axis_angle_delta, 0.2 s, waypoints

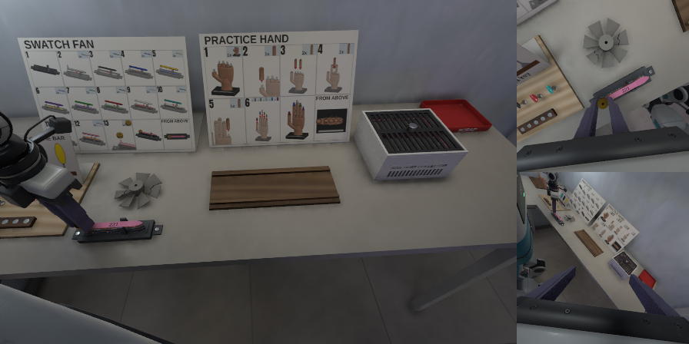R 300 -362 423, 54 56 -64, 83 -47 29, 128. L 291 458 54, 0 0 -100, -1 -100 0, 24. Base. Head 17 49. Camera 145 23 516, 63 20 -75, 29 -96 0

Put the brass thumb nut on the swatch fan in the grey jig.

right position: 0.0 0.0 0.0
left position: 0.0 0.0 -0.1; rotation: -0.33 -0.07 0.94 0.1; gripper: 3.9
base: 0.0 0.0 0.0
